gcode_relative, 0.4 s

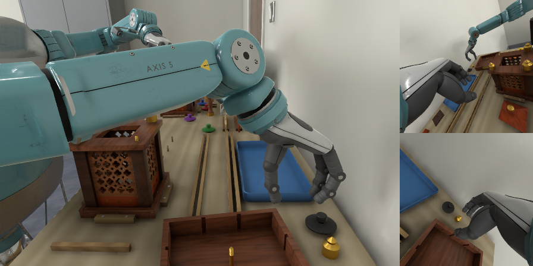R 697 -143 924, 0 0 -100, 99 13 0, 47, tips 15 15 125, 24 78 125, 6 77 125. L 423 214 1057, 2 -37 -93, -74 62 -26, 29, tips 15 -25 125, 24 -69 125, 6 -69 125. Base. Camera 590 -494 1153, -9 94 -34, 100 8 -5

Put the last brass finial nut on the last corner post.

T1 G91 G1 X35.4 Y-7.2 Z-21.2 A0.0 B0.0 C-5.1 S47.4
